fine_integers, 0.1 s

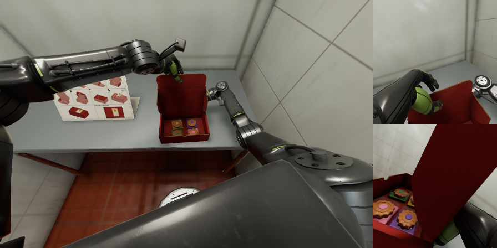R 532 -197 844, -5 46 -89, 32 85 42, 72, tips 15 3 124, 23 90 125, 7 91 125, -10 40 66, -21 39 59. L 540 -153 1088, 5 -46 -89, -95 25 -18, 29, tips 15 -25 125, 24 -69 126, 6 -69 125, -10 -40 66, -21 -39 60. Base. Head -19 55. Camera 92 -26 1403, 54 -19 -82, -33 -94 0
53238,-19694,84356,-4513,-28972,-6965,7220,1509,338,12407,2325,9024,12532,659,9093,12546,-958,3981,6616,-2143,3928,5948,53960,-15274,108770,16845,-22781,6017,2871,1530,-2505,12470,2381,-6895,12554,631,-6858,12533,-986,-4005,6585,-2143,-3866,5953,0,0,0,-3378,9616

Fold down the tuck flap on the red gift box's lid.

53234,-19712,84342,-4534,-28984,-6972,7310,1505,310,12374,2329,9032,12529,656,9112,12547,-959,3984,6628,-2116,3934,5884,53960,-15254,108774,16847,-22779,6019,1744,1530,-3105,12470,2381,-6295,12554,631,-6358,12533,-989,-4013,6567,-2120,-3924,5947,3,9,2,-3371,9616
